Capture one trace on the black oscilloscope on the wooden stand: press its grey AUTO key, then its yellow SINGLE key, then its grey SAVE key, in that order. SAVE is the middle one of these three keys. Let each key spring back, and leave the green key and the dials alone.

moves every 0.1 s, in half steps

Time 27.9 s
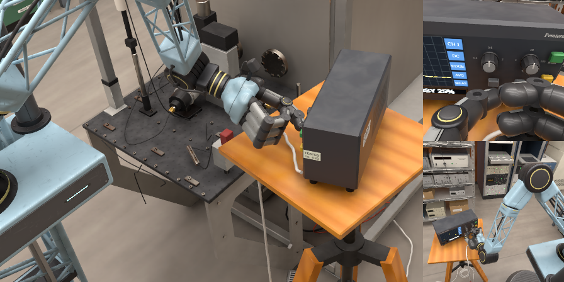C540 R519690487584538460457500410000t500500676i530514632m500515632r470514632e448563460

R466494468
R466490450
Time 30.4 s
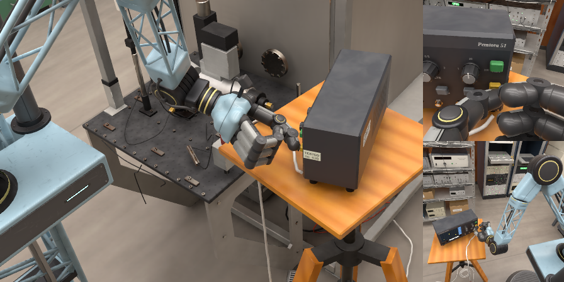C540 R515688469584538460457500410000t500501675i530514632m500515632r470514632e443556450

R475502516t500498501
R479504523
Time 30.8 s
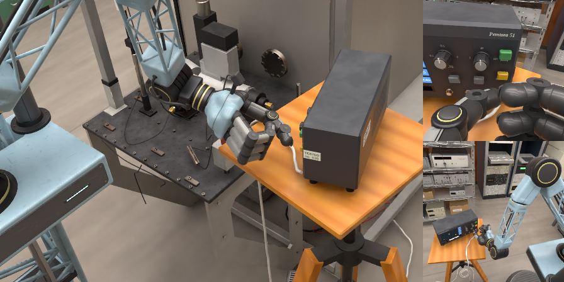C540 R512689475584537460457500410000t500499676i530514632m500515632r470514632e444558454

R512512534
R511508524
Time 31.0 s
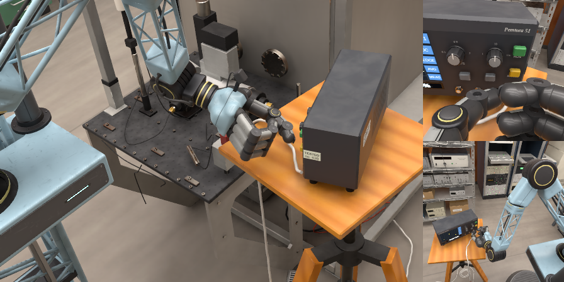C540 R513690478584538460457500410000t500500676i530514632m500515632r470514632e446560456

R506504510
hold
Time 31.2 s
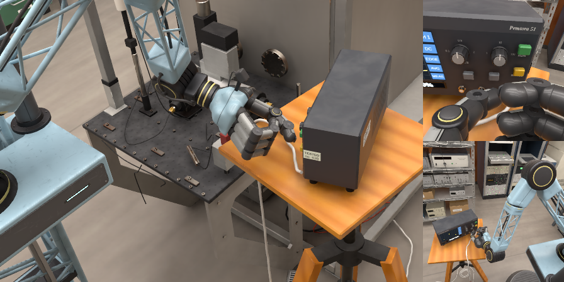C540 R514691479584538460457500410000t500500676i530514632m500515632r470514632e446561457

hold
hold
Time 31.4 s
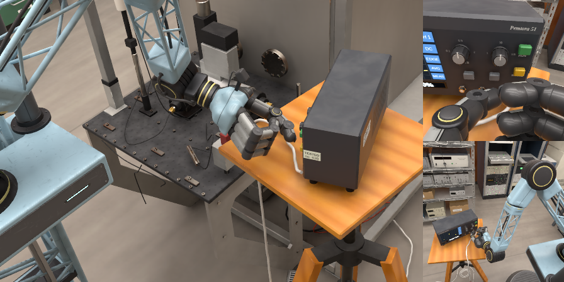C540 R514691479584537460457500410000t500500676i530514632m500515632r470514632e446561457

hold
R500500500
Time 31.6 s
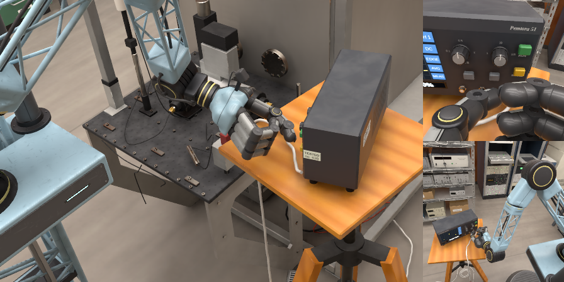C540 R514691479584538460457500410000t500500676i530514632m500515632r470514632e446561457

hold
hold
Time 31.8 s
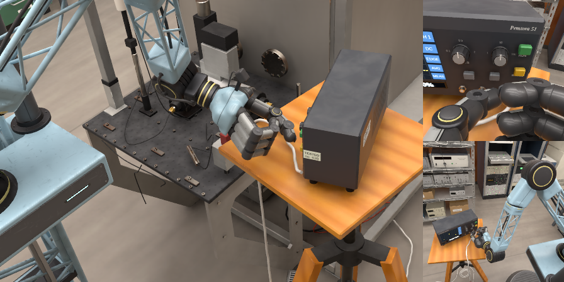C540 R514691479584538460457500410000t500500676i530514632m500515632r470514632e446561457

hold
hold
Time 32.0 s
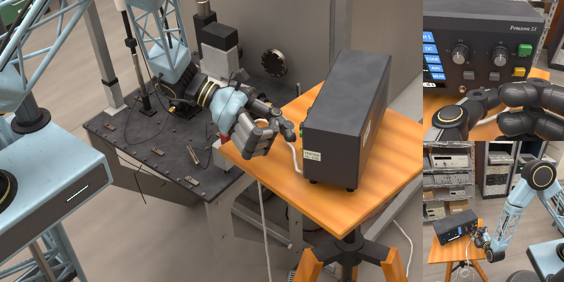C540 R514691479584538460457500410000t500500676i530514632m500515632r470514632e446561457

hold
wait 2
R516498491
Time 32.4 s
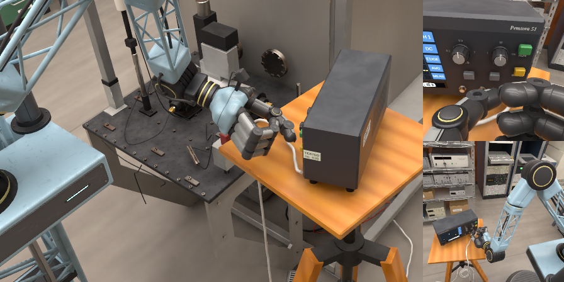C540 R514691479584538460457500410000t500500676i530514632m500515632r470514632e446561457

R531498485
R531500485
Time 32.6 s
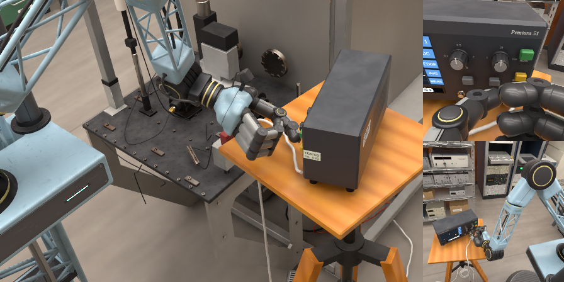C540 R517690478584537460457500410000t500500676i530514632m500515632r470514632e447561455

R520500491
R510498497
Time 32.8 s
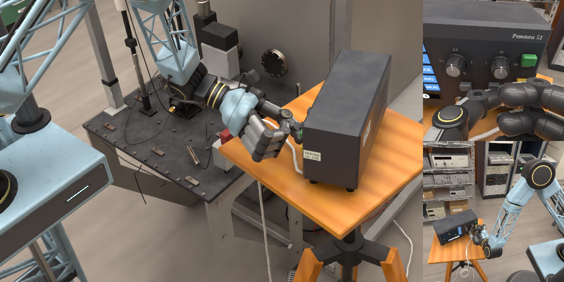C540 R519691477584538460457500410000t500501676i530514632m500515632r470514632e447561454

R503498498t500499500
R490498503
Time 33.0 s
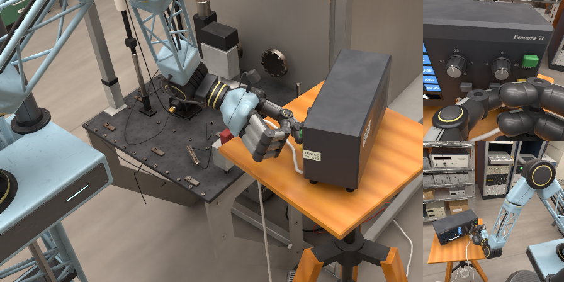C540 R520691477584538460457500410000t500501675i530514632m500515632r470514632e447561454

R474498510
R456496520t500498501
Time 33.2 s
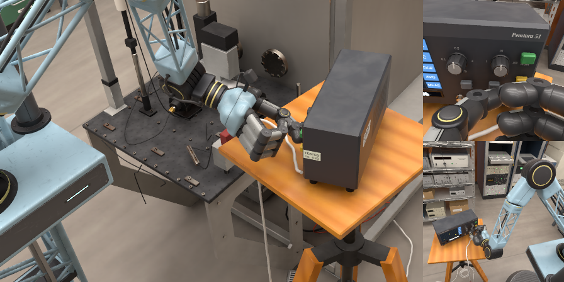C540 R517690478584538460457500410000t500500676i530514632m500515632r470514632e447561455

R444492527t500499500
R433482532
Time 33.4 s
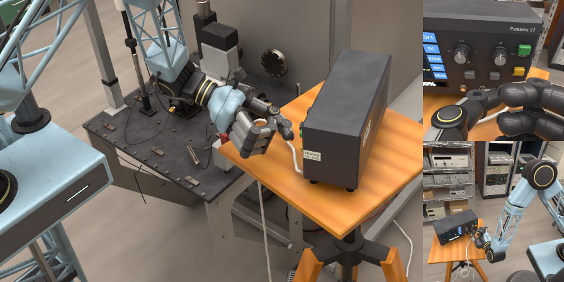C540 R511690481584538461457500410000t500500676i530514632m500515632r470514632e445560458

R427476538
R433472535
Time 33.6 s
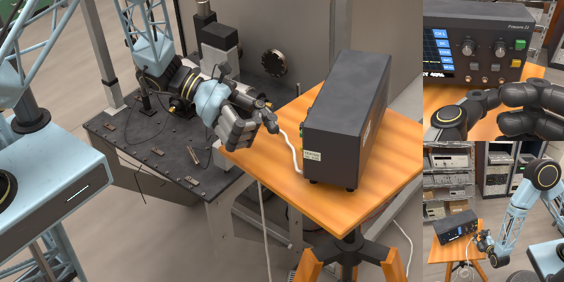C540 R505688484584538461458500409000t500500676i530514632m500515632r470514632e442558460

R446474530
R463480520t500501500
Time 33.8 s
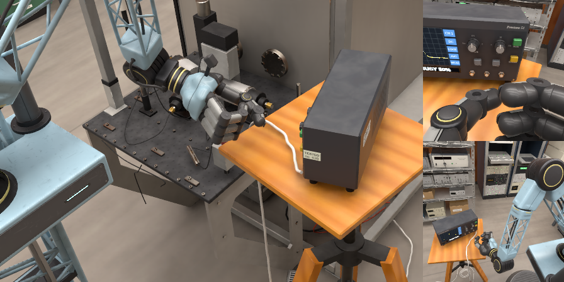C540 R497684488584538461458500409000t500499676i530514632m500515632r470514632e439555463

R476486515
R488492507
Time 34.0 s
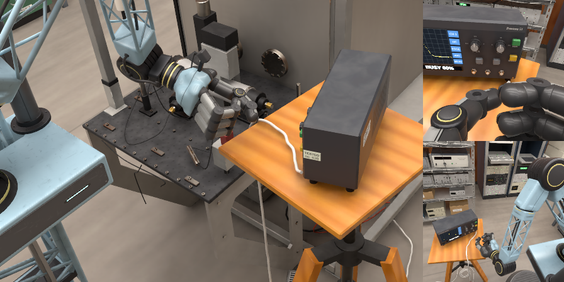C540 R494682490584537461457500410000t500500676i530514632m500515632r470514632e437554463

hold
hold
